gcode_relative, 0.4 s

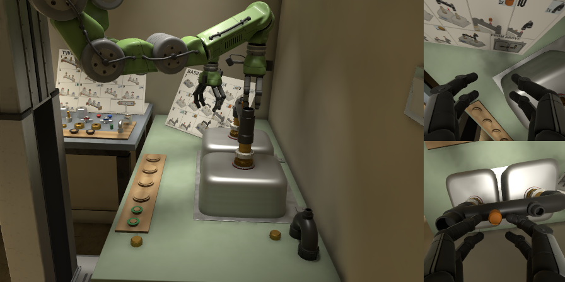R 564 70 308, 0 0 -100, 12 99 0, 41, tips 19 -29 147, 18 29 146, -18 28 147, -18 -28 146. L 438 405 185, 0 0 -100, 83 -56 0, 58, tips 19 37 146, 18 -37 146, -18 -37 147, -18 37 147. Base. Camera 401 -1054 637, 4 92 -38, 100 -2 5

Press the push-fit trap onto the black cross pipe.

T1 G91 G1 X30.3 Y-15.7 Z4.3 A-0.1 B0.0 C-9.5 S52.1
T1 M100 (thumb) 0.0 -1.0 0.0
T1 M100 (index) 0.0 1.0 0.0
T1 M100 (middle) 0.0 1.5 0.0
T1 M100 (ring) 0.0 -1.5 0.0
T2 G91 G1 X0.0 Y0.0 Z0.0 A0.0 B0.0 C0.0 S58.0
